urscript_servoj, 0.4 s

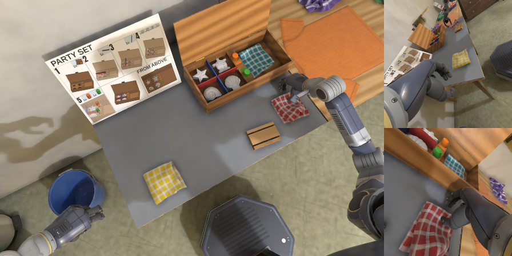R joints 67 51 -63 92 41 -78 11, 527 -376 37, -5 0 -100, 99 -9 -5, 32, tips 15 23 125, 24 71 125, 6 70 125, -10 40 66, -21 39 59. L joints 79 79 -61 61 112 -108 -81, 416 464 174, 5 -13 -99, -30 94 -13, 29, tips 14 -25 124, 24 -69 125, 7 -69 125, -10 -40 66, -21 -39 59. Torso joints 483. Base. Camera 303 173 946, 29 -14 -95, -47 -88 -1
servoj([1.1726, 0.8849, -1.0981, 1.6011, 0.7179, -1.3671, 0.1902]) # right
rq_move(170) # right
set_thumb([0.015, 0.023, 0.125]) # right
set_index([0.024, 0.071, 0.125]) # right
set_middle([0.006, 0.070, 0.125]) # right
set_ring([-0.010, 0.040, 0.066]) # right
set_little([-0.021, 0.039, 0.059]) # right
servoj([1.3716, 1.3831, -1.0607, 1.0656, 1.9634, -1.8814, -1.4146]) # left
rq_move(178) # left
set_thumb([0.014, -0.025, 0.124]) # left
set_index([0.024, -0.069, 0.125]) # left
set_middle([0.007, -0.069, 0.125]) # left
set_ring([-0.010, -0.040, 0.066]) # left
set_little([-0.021, -0.039, 0.059]) # left
set_torso([0.483])
set_base([0.000, 0.000, 0.0000])

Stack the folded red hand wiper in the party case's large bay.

servoj([1.1918, 0.8561, -1.1415, 1.5811, 0.7007, -1.3129, 0.1819]) # right
set_thumb([0.015, 0.024, 0.125]) # right
set_index([0.023, 0.070, 0.125]) # right
set_little([-0.022, 0.039, 0.059]) # right
set_thumb([0.015, -0.025, 0.124]) # left
set_middle([0.007, -0.068, 0.125]) # left
set_base([0.000, 0.000, 0.0001])
